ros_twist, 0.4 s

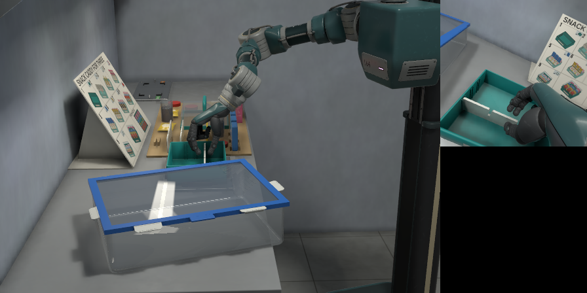R 579 -61 69, 12 23 -96, 95 -31 5, 18, tips 15 30 125, 23 63 125, 6 64 125, -10 41 65, -21 40 59. Base. Camera 976 1500 644, -26 -91 -33, -96 28 -2

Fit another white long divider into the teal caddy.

twist: {linear: {x: 0.026, y: -0.146, z: 0.059}, angular: {x: -0.13, y: 0.08, z: 0.03}}
gripper: {position: 0.025}
thumb: {thumb_x: 0.000, thumb_y: 0.000, thumb_z: 0.000}
index: {index_x: 0.000, index_y: 0.000, index_z: 0.000}
middle: {middle_x: 0.000, middle_y: 0.000, middle_z: 0.000}
ring: {ring_x: 0.000, ring_y: -0.003, ring_z: 0.001}
little: {little_x: -0.001, little_y: -0.003, little_z: 0.002}
cmd_vel: {linear: {x: 0.000, y: 0.000}, angular: {z: 0.000}}
